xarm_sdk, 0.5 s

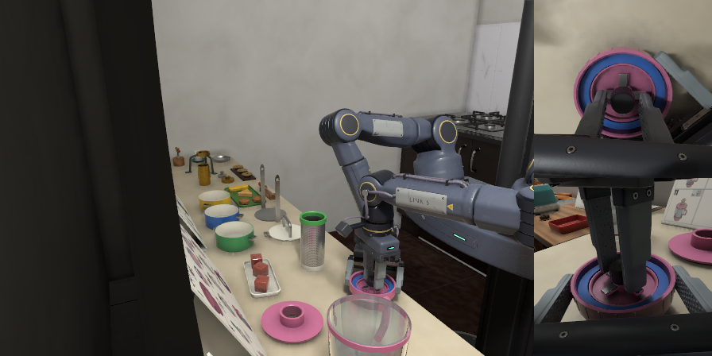R 453 88 44, 62 77 -14, 78 -63 0, 103. L 455 93 60, 0 0 -100, -3 -100 0, 34. Base. Camera 937 769 572, -30 -90 -31, -94 33 -3
right.set_servo_cartesian([452.9, 87.7, 44.1, -179.1, -81.9, 50.3])
right.set_gripper_position(798)
left.set_servo_cartesian([455.1, 92.8, 60.0, -179.7, 0.1, -1.8])
left.set_gripper_position(260)
base.move(0.0, 0.0, 0.0)

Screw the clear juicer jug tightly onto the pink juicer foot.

right.set_servo_cartesian([452.7, 87.6, 44.0, -179.2, -82.0, 50.5])
right.set_gripper_position(732)
left.set_servo_cartesian([455.5, 93.7, 75.8, -179.8, 0.1, -0.4])
base.move(-0.1, 0.2, 0.0)
